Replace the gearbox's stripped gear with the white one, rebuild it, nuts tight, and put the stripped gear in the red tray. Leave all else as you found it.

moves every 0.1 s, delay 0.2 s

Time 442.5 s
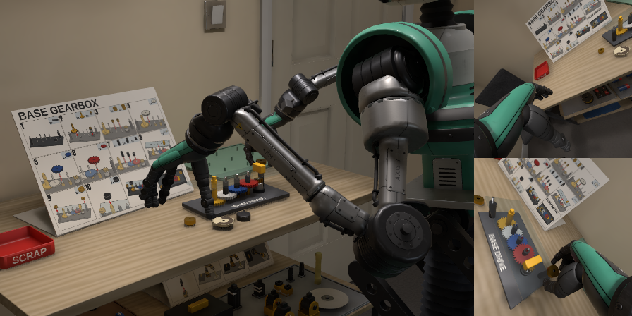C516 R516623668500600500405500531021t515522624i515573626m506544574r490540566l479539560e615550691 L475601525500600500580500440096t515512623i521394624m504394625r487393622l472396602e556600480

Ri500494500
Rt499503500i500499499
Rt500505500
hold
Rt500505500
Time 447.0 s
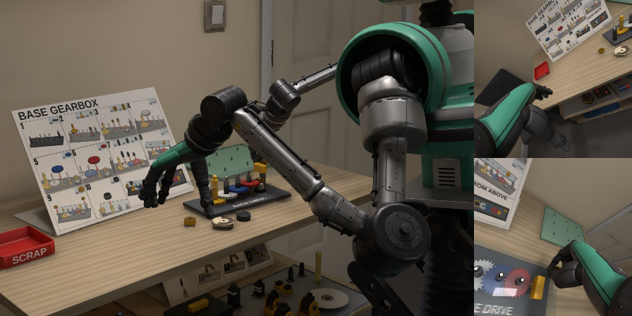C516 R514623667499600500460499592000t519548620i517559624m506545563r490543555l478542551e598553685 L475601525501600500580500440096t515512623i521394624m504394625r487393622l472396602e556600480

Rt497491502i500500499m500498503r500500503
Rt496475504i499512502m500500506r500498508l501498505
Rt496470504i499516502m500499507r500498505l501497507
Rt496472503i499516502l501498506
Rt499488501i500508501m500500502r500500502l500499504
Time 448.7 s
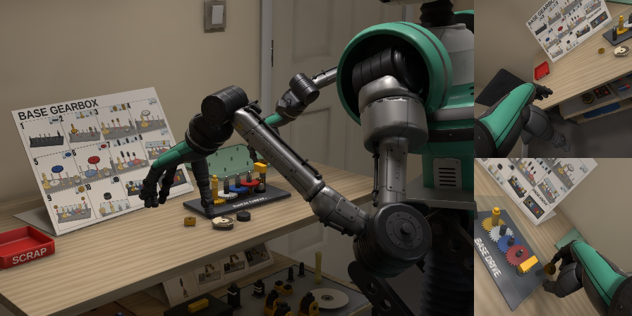C516 R519623670502600500406502535022t515521624i515573626m507543574r490540566l478539559e617549691 L475601525500600500580500440096t515512623i521394624m504394625r487393622l472396602e556600480

hold
hold
hold
R499499499500492501500
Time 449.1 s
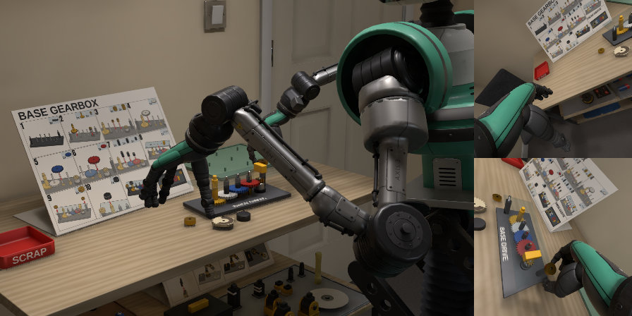C516 R519623670501600500401501513022t515521624i515573626m507543574r490540566l478539559e619548692 L475601525500600500580500440096t515512623i521394624m504394625r487393622l472396602e556600480

R498499498500484502500
R498499499500481501500
R498499499500482500500
R498499499500488500500e498496500
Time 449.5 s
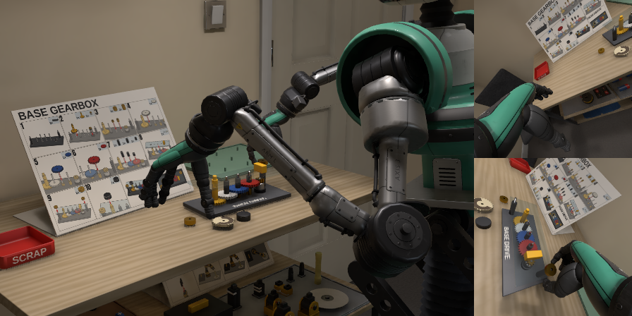C516 R518623670500600500400500499022t515521624i515573626m507543574r490540566l478539559e620548692 L475601525500600500580500440096t515512623i521394624m504394625r487393622l472396602e556600480

hold
hold
hold
hold
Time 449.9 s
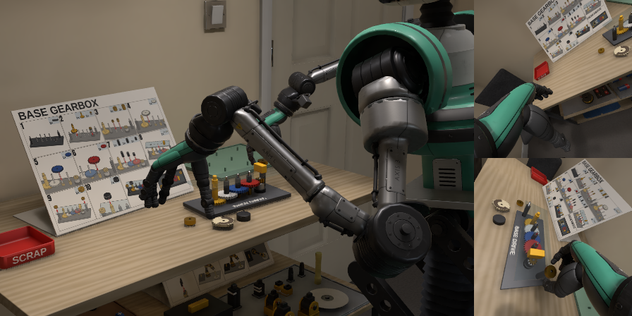C516 R517622669500600500401500485022t515521624i515573626m507543574r490540566l478539559e619547692 L475601525500600500580500440096t515512623i521394624m504394625r487393622l472396602e555600480

hold
R500500500499500500500
Rt500503500i500496500
R500500501t500505500i500494500
hold
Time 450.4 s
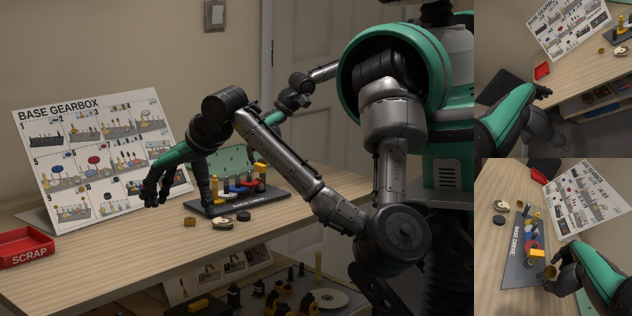C516 R517622669500600499401500486021t515522625i515572626m507543574r490540566l478539559e619547692 L475601525500600500580500440096t515512623i521394624m504394625r487393622l472396602e555600480

Rt500505500i500494500
Rt500504500i500494500
Rt500501500i500498500
Rt500510497i501489496m500500499r500500499l501500499
Rt502521493i503479492m500500497r500500497l501501497
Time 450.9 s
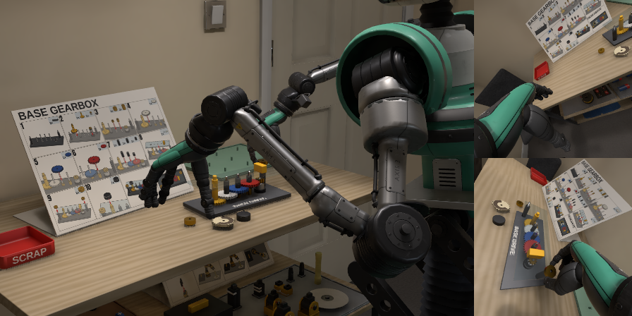C516 R517622670500600499401500485013t515527625i515566626m507543574r490540566l478539559e619547692 L475601525500600500580500440096t515512623i521394624m504394625r487393622l472396602e555600480

R501500500500501500500t503528489i505472488
R501500500500508500500m500500497r500500497
R501500501500515499500i505472489m500500497r500500497l500500498
R500499501500519499500t502525491m500500497l500500498
R500499502500520500500m500500497r500500497l500501498
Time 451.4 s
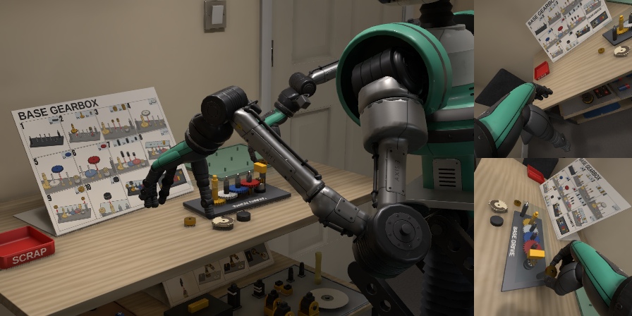C516 R517623669500600499400500499009t515530623i517565625m507544569r490540561l479540556e619547692 L475601525500600500580500440096t515512623i521394624m504394625r487393622l472396602e555600480

R500499501500520500500t503522493i502476491m500500497r500500497l501501498
R501499502501519500500t505524491i502474489m500500497l500501498e496501499
R501500501501513500500t506526491i503473489m500500497r500501498l500501498
Rt506523492i503476491m500500497l500500498
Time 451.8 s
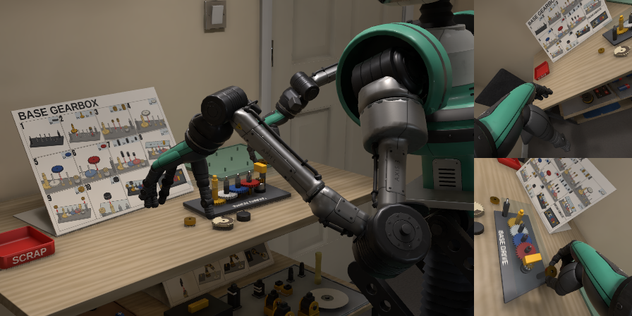C516 R517622669500600499403500522010t513529624i516564625m507544566r490540559l479541553e618548691 L475601525500600500580500440096t515512623i521394624m504394625r487393622l472396602e555600480

Rt507526490i504473489m500501498r500501498l500501498
Rr499501499
R501499500500501500500m500501499
R500499498499506500500i499473488r499502499
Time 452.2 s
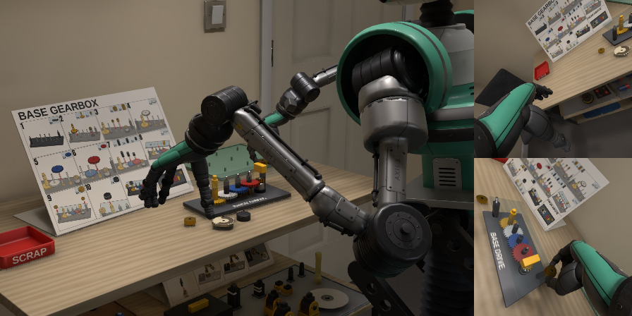C516 R518623670500600500404500528010t515530624i522564626m507544563r490541557l478542551e617548691 L475601525500600500580500440096t515512623i521394624m504394625r487393622l472396602e556600480

R500500497500511500500
R500499498500513500500
R500499499500514499500t508526491
R500499500500515499500t510526490
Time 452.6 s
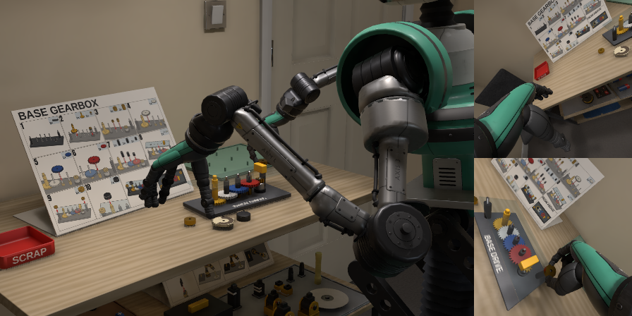C516 R517623670499600500408500539009t512530623i518564625m507545563r490543556l478542551e616549691 L475601525500600500580500440096t515512623i521394624m504394625r487393622l472396602e556600480

R500499500500514500500e491499498
R501499500500509500500t513526490i502474489
hold
Rt515526490
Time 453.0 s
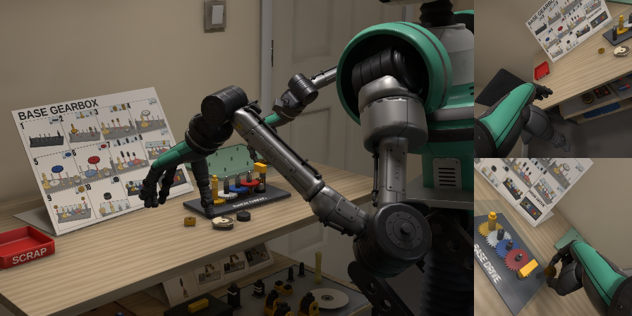C516 R517623670500600499416500555009t510530623i519563625m507545563r490543556l478542551e613549690 L475601525500600500580500440096t515512623i521394624m504394625r487393622l472396602e556600480

hold
R499499499500501500500t514526490i498473488
R499499498500506500500
R499499498500511500500
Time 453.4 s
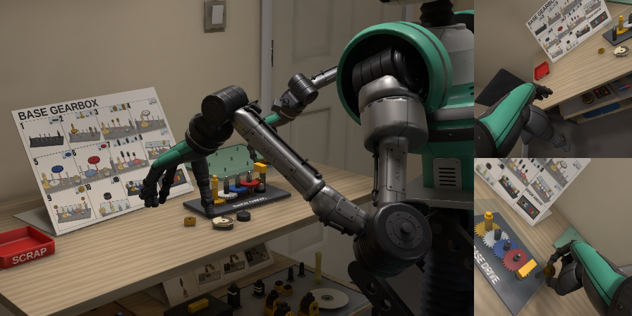C516 R518623670500600500417500556009t512530624i522563625m507545563r490543556l478542551e613549690 L475601525500600500580500440096t515512623i521394624m504394625r487393622l472396602e556600480

R500500499500515500500t516527489i501474489
R500500499500515500500
R500500499500512499500i503475490
R501500499500508499500i504476491
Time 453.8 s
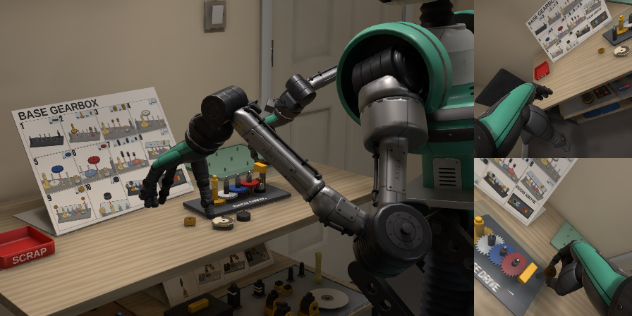C516 R517623670499600500428500569011t513528624i515564625m507545562r490543556l478542551e609550689 L475601525500600500580500440096t515512623i521394624m504394625r487393622l472396602e556600480

R501500499500506500500
R500500499500505500500t515528489i502475490
R501500500500506499500
R501500500500506500500
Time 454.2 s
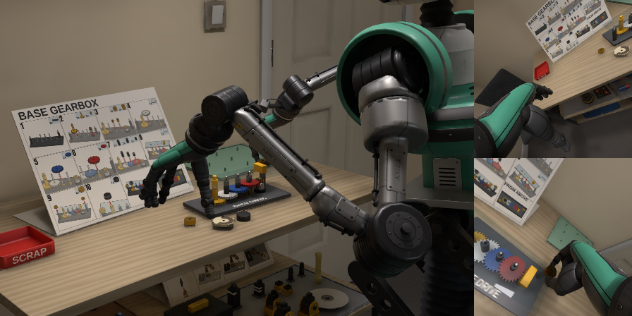C516 R517622669500600500434500575010t518530624i515564625m507545562r490543556l478542551e607551689 L475601525500600500580500440096t515512623i521394624m504394625r487393622l472396602e556600480

Rt501521492
Rt489509497i505475489
R503498497t490502501i504480491
R502498496500500499500
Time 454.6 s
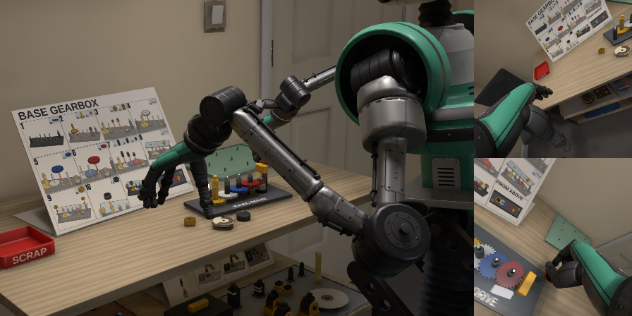C516 R517623670499600500438500578000t527553615i517554623m507545562r490543556l478542551e606551688 L475601525501600500580500440096t515512623i521394624m504394625r487393622l472396602e556600480

Rt492504499i504480491
Rt492505498i504479490
hold
R501499499500500500500t492506498i504478490
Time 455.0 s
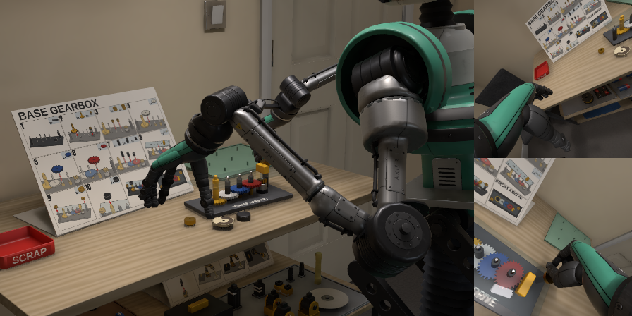C516 R517623670500600500438500579000t526553617i517553623m507545562r490543556l478542551e606551688 L475601525501600500580500440096t515512623i521394624m504394625r487393622l472396602e556600480

hold
Rt493506497i504479490
Rt493507496i504479489
hold
Rt490482506i498507503m500499504r500499503l501499503
Rt490486506m499499512r500497510l501497509
Rt491486505
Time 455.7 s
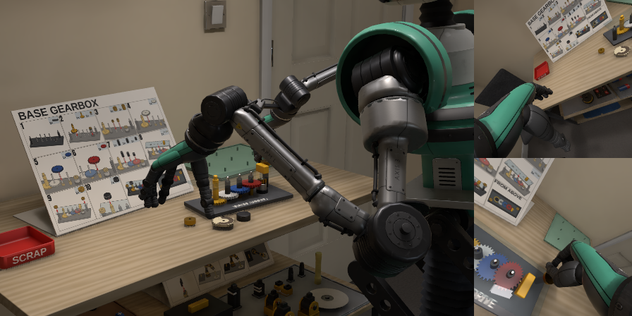C516 R517623670500600500439500579000t526552617i517552624m507544563r490543556l478542551e606551688 L475601525500600500580500440096t515512623i521394624m504394625r487393622l472396602e556600480

Rt491487505
R503499500
R502497501t493488505i500499499
R502491501t492485505i500494499
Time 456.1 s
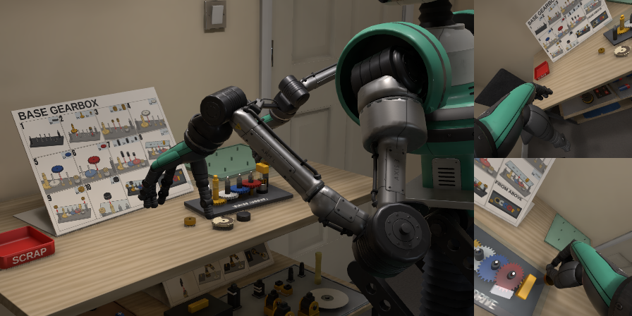C516 R516622670500600500439500579000t523550618i515559627m506544574r490540566l479539559e605551688 L475601525501600500580500440096t515512623i521394624m504394625r487393622l472396602e556600480

R502484501t493494502i502485495m500500499r500500499l500500499
R500480497500498500500t496493502i502490497
R495478493500496500500t498490502i500506499r501500500
R487484481500490500500t498483502i498520501m500500501r500500501l500500501
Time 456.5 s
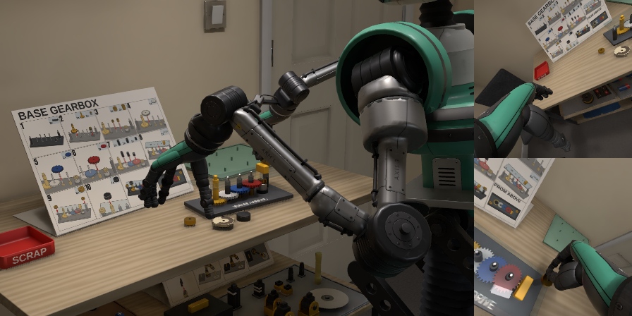C516 R516618671500600500439500579000t517540622i517551625m506544574r490540565l479539559e606549688 L475601525500600500580500440096t515512623i521394624m504394625r487393622l472396602e556600480

R478492470500484500500t499483502i498522501e482495493
R473498462500481500500e475497489
R472499460500480500500e474499488
R473500459500480500500t500498500e475501487
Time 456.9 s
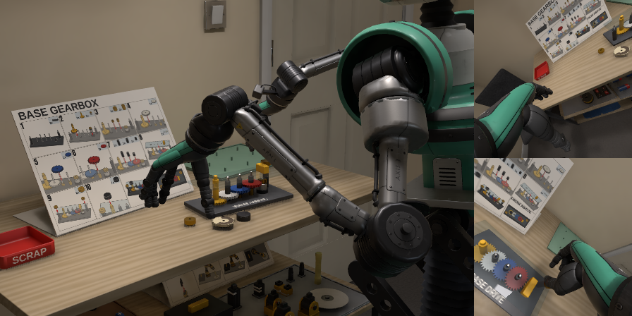C516 R510613662500600500426500568018t515524624i515570626m506544574r490540566l478539560e600547686 L475601525500600500580500440096t515512623i521394624m504394625r487393622l472396602e556600480

R473500460500479500500e475502486
R472498460500479501500e475501484
R472499460499480501500e476502483
R472498459499480501500e476503481
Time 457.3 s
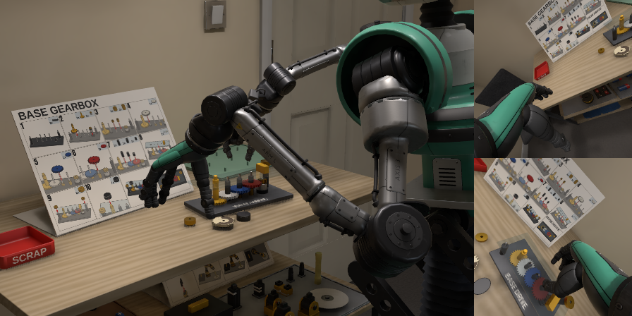C516 R498613645501600500410501543023t515521624i515573626m506544575r490540566l478539560e589548680 L475601525500600500580500440096t515512623i521394624m504394625r487393622l472396602e555600480

R473499460499480501500e475504479
R473500460500480501500e475504477
R472500460500480501500e476505475
R474502462500479500500e478507474
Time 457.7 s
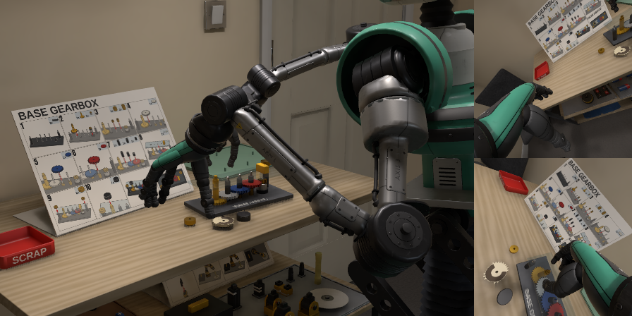C516 R486613629501600500401501516023t515521624i515573626m506544575r490540566l478539560e578549671 L475601525500600500580500440096t515512623i521394624m504394625r487393622l472396602e556600480

R476506466499480500500e481509475
R481515474499485501500
R486525481500491501500
R493533489
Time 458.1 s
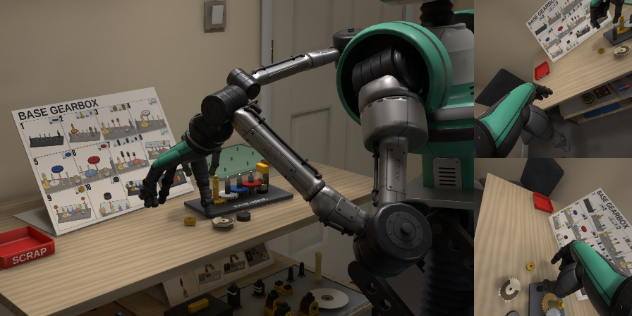C516 R476614614501600500401501488023t515521624i515573626m506544575r490540566l478539560e570552661 L475601525500600500580500440096t515512623i521394624m504394625r487393622l472396602e556600480

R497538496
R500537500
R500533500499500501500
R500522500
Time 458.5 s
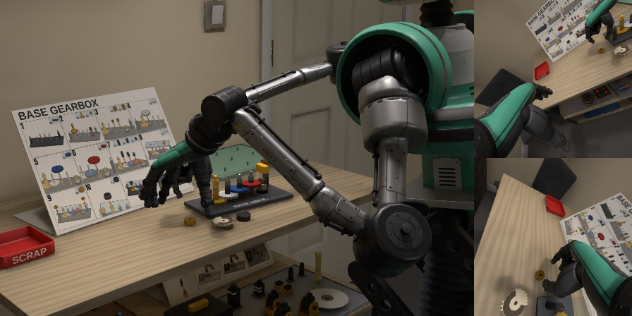C516 R473628610501600500402501482023t515521624i515573626m506544575r490540566l478539560e568561655 L475601525500600500580500440096t515512623i521394624m504394625r487393622l472396602e556600480

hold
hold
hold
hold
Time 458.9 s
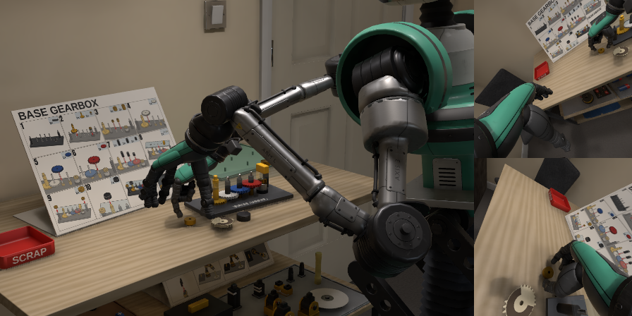C516 R473636610500600500402500482023t515521624i515573626m506544575r490540566l478539560e568564654 L475601525500600500580500440096t515512623i521394624m504394625r487393622l472396602e556600480

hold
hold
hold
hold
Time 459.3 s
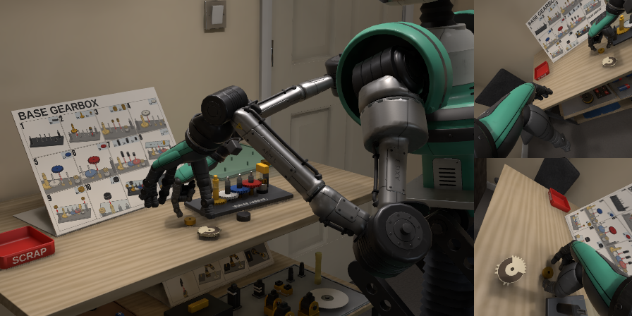C516 R473636610500600500402500482023t515521624i515573626m506544575r490540566l478539560e568564654 L475601525500600500580500440096t515512623i521394624m504394625r487393622l472396602e556600480

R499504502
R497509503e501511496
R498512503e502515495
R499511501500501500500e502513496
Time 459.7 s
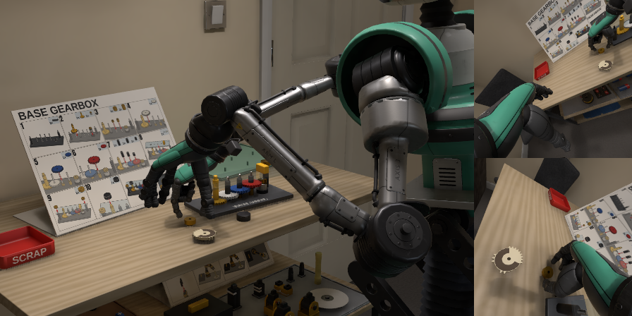C516 R472638611500600500402500482023t515521624i515573626m506544575r490540566l478539560e568566654 L475601525500600500580500440096t515512623i521394624m504394625r487393622l472396602e556600480

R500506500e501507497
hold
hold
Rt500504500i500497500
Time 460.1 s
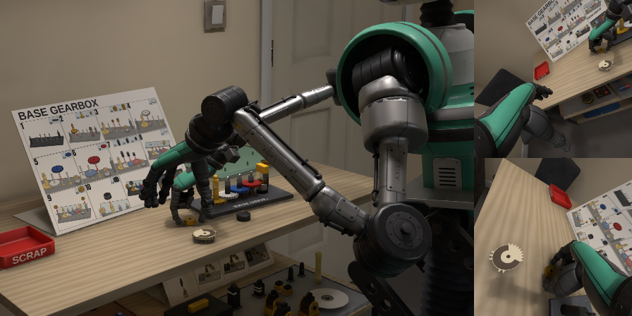C516 R472640611500600500401500483023t515521624i515573626m506544575r490540566l478539560e569569652 L475601525500600500580500440096t515512623i521394624m504394625r487393622l472396602e556599480

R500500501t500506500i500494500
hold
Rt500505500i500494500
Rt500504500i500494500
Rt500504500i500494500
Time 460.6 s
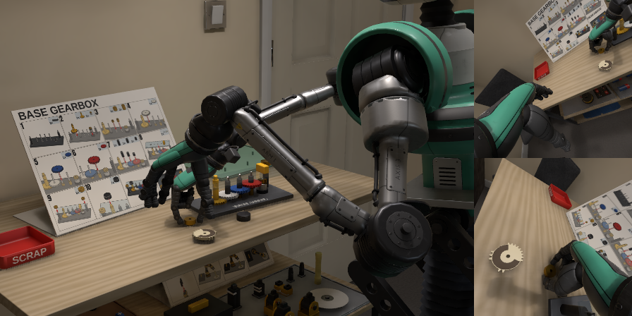C516 R472640611500600500401500483015t515526624i515568626m506544574r490540566l478539560e569569652 L475601525500600500580500440096t515512623i521394624m504394625r487393622l472396602e556599480

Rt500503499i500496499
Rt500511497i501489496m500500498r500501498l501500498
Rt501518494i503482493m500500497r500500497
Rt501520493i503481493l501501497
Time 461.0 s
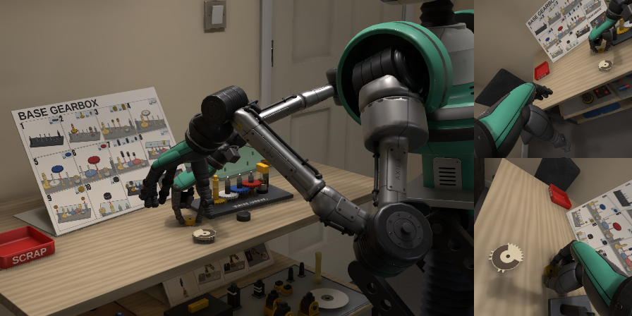C516 R472640611500600500401500483013t515527625i515566626m506544574r490540566l478539560e569569652 L475601525500600500580500440096t515512623i521394624m504394625r487393622l472396602e556599480

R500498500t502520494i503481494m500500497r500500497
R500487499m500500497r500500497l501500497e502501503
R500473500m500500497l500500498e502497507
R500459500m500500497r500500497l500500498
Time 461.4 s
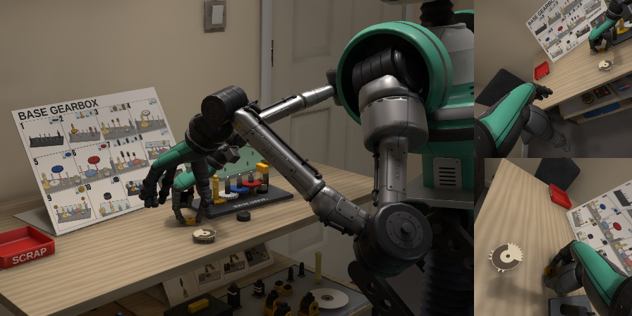C516 R472639611500600500401500483011t516529624i515564625m506544570r490540562l479540556e569569653 L475601525500600500580500440096t515512623i521394624m504394625r487393622l472396602e556599480

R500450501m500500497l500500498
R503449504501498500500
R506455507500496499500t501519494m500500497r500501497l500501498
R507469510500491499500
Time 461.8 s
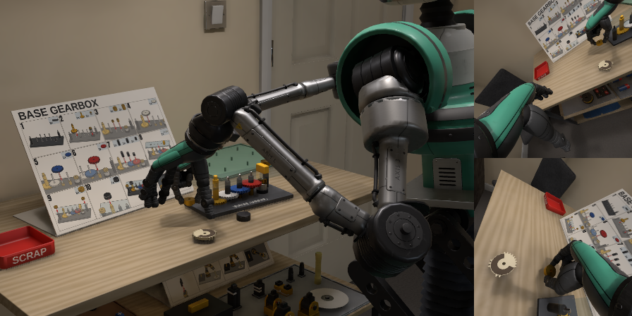C516 R472620612500600500402500482010t516529624i515564625m506544567r490540559l479540554e570563658 L475601525500600500580500440096t515512623i521394624m504394625r487393622l472396602e556600480

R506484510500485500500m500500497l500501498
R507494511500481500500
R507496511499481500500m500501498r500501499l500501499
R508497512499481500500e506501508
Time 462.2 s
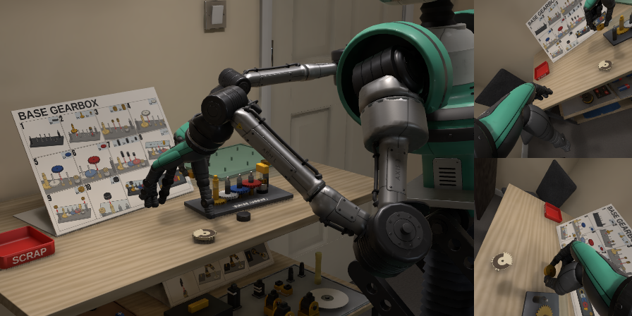C516 R474612615500600501405500468010t516529624i515564625m506544564r490541557l478541552e573561663 L475601525500600500580500440096t515512623i521394624m504394625r487393622l472396602e556600480

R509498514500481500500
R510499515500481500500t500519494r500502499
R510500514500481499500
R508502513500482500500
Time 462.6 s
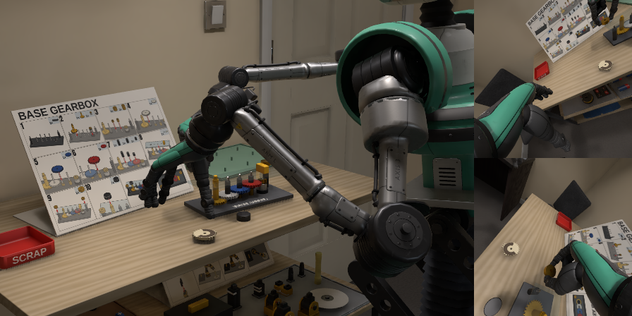C516 R478611620500600500417500444011t516529624i515564625m506545563r490542556l478542551e575562666 L475601525500600500580500440096t515512623i521394624m504394625r487393622l472396602e556600480

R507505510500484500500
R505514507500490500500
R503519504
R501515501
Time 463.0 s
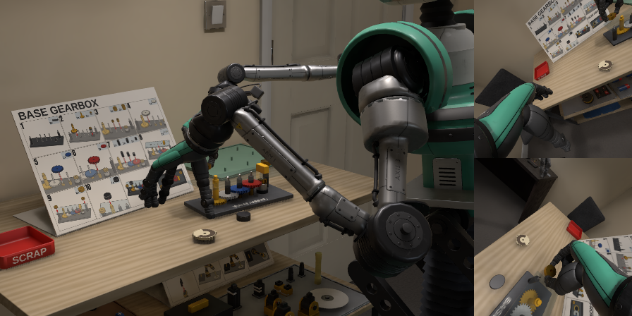C516 R481612625500600500433500426011t515529624i515565625m506545563r490543556l478542551e576565666 L475601525500600500580500440096t515512623i521394624m504394625r487393622l472396602e556600480

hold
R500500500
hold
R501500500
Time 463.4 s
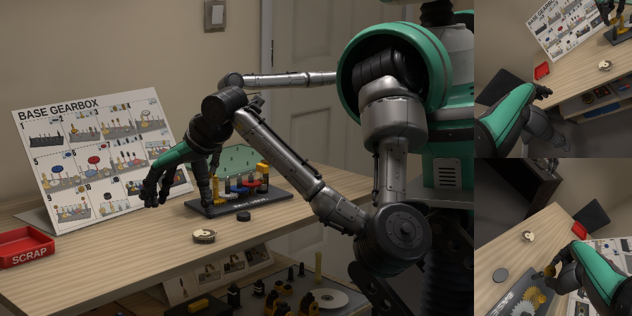C516 R482617626500600500434500425011t515529624i515565625m506545563r490543556l478542551e576567665 L475601525500600500580500440096t515512623i521394624m504394625r487393622l472396602e556600480

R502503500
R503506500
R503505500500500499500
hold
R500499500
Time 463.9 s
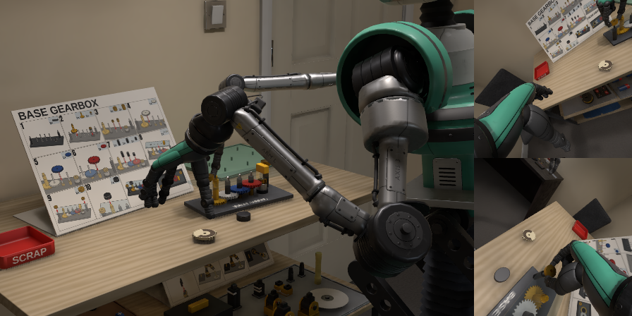C516 R483619626501600500434500425011t515529624i515565625m506545563r490543556l478542551e577568665 L475601525500600500580500440096t515512623i521394624m504394625r487393622l472396602e556600480

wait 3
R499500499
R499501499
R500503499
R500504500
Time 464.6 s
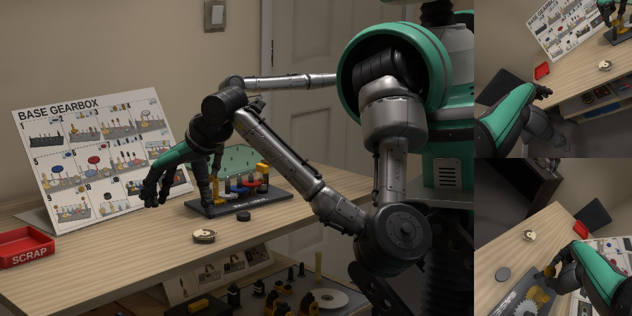C516 R482619625501600500434501425011t515529624i515565625m506545563r490543556l478542551e577568665 L475601525500600500580500440096t515512623i521394624m504394625r487393622l472396602e556600480

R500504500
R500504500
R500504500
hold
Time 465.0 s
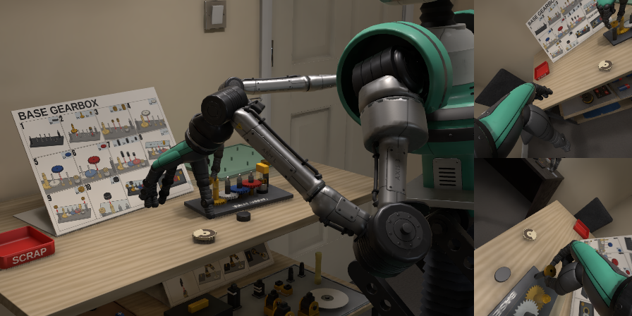C516 R482621625501600500434501425011t515529624i515565625m506545563r490543556l478542551e577568665 L475601525500600500580500440096t515512623i521394624m504394625r487393622l472396602e556600480

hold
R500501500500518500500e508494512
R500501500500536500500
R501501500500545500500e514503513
